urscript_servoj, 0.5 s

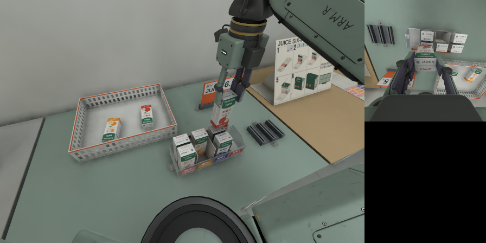R joints 66 112 -53 111 -53 112 21, 569 -17 1078, 0 0 -100, -64 77 0, 47. Torso joints 595. Base. Head 15 48. Camera 232 20 1323, 65 17 -74, 26 -97 0
servoj([1.1502, 1.9613, -0.9320, 1.9429, -0.9265, 1.9592, 0.3608])
rq_move(156)
set_torso([0.595])
set_base([0.000, 0.000, 0.0000])
set_head([0.2604, 0.8362])

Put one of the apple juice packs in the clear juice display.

servoj([1.3452, 1.9495, -0.9457, 1.9348, -0.9472, 1.9585, 0.2064])
rq_move(163)
set_base([0.000, 0.000, 0.0001])
set_head([0.2600, 0.8337])
